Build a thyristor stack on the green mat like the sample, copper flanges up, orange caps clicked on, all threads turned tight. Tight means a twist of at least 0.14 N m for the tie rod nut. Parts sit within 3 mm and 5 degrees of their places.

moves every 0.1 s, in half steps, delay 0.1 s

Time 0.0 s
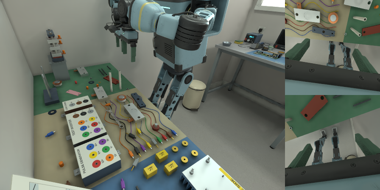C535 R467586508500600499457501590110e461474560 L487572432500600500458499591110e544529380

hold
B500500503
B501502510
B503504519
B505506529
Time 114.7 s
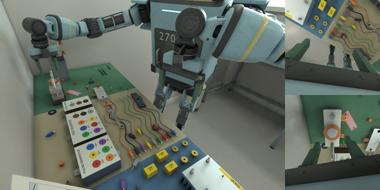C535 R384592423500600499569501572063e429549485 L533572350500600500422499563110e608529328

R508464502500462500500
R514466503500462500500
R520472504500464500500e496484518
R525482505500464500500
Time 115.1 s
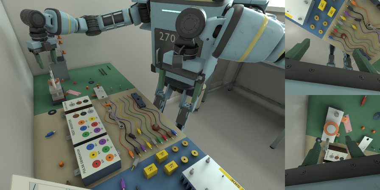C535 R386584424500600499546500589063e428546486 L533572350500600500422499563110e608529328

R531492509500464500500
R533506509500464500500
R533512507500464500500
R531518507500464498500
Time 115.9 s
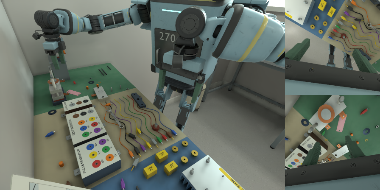C535 R399586427500600499491501600063e429547497 L533572350500600500422499563110e608529329

R527524506500464500500
R529524506500464500500
R529524506500464500500
R527524506500464500500
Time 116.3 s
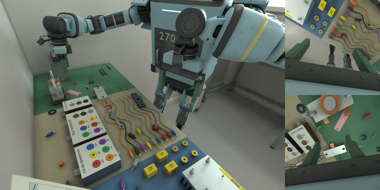C535 R406592428499600499464500593063e430549501 L533572350500600500422499563110e608529329

R527524506500464498500
R527524506500464498500
R527524508500464500500
R527524508500462500500
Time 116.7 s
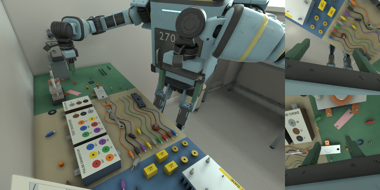C535 R412597429500600500440500580063e431550504 L533572350500600500422499563110e608529329

R529524506500462500500
R527522506500464500500
R527522506500464500500
R527524506500464500500
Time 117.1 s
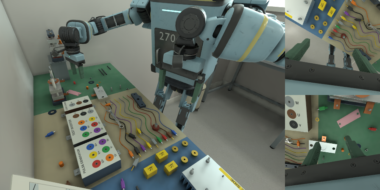C535 R418602431499600499420500560063e431551507 L533572350500600500422499563110e608529329

R527524506500464500500
R527524508500464500500e502496511
R529524506498464500500
R527522506500464500500
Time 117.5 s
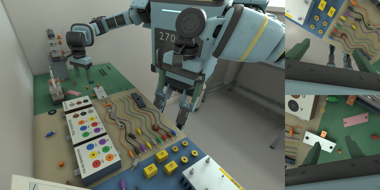C535 R424607432499600499406499535063e432551509 L533572350500600500422499563110e608529329

R527524508500464498500
R527524506500462500500
R527524508500464500500
R529524506500464500500
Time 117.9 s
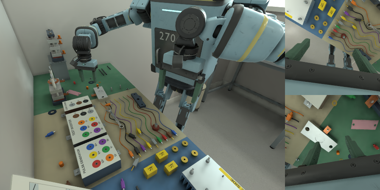C535 R430613434499600499400499508063e433552511 L533572350500600500422499563110e608529329

R527524506500464500500
R529524506500464500500
R527522506500464500500
R525522505500464500500
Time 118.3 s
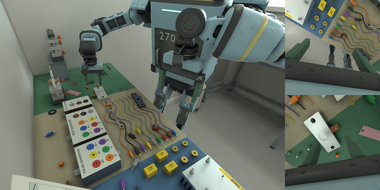C535 R436618435499600499402499480063e434553512 L533572350500600500422499563110e608529329

R527522506500466498500
R520516504500474500500
R512512503500484500500
R508506502500492500500
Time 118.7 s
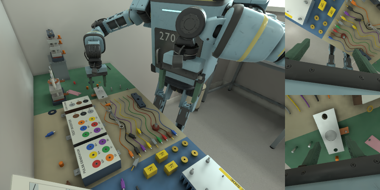C535 R442622436499600499410499457063e434555512 L533572350500600500422499563110e608529329

hold
hold
hold
R498512502
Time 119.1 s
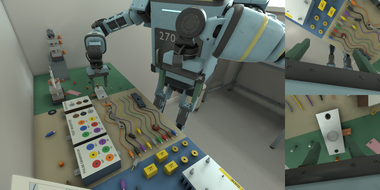C535 R443623436499600499412499453063e435555512 L533572350500600500422499563110e608529329

R498526502
R500536500
R500538500
R500530500
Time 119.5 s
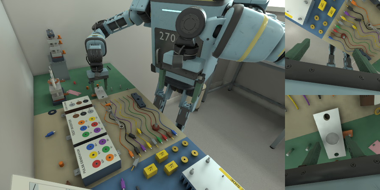C535 R442629436500600499411499453063e435557512 L533572350500600500422499563110e608529329

R500518500
R500508500
hold
hold
